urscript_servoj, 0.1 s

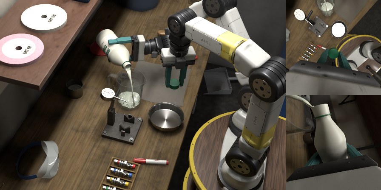R joints 25 34 -2 116 118 71 -71, 717 -232 185, 87 50 0, 0 0 100, 84. L joints -17 -5 13 105 -7 84 148, 390 30 329, 0 0 -100, -89 -46 0, 39. Camera 205 1286 1461, 17 -70 -69, -96 -28 6
servoj([0.4373, 0.5859, -0.0359, 2.0300, 2.0627, 1.2363, -1.2400]) # right
rq_move(59) # right
servoj([-0.2956, -0.0804, 0.2302, 1.8243, -0.1193, 1.4732, 2.5868]) # left
rq_move(166) # left

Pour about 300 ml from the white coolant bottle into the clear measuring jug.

servoj([0.4350, 0.5807, -0.0375, 2.0329, 2.0632, 1.2356, -1.2490]) # right
rq_move(74) # right
rq_move(184) # left
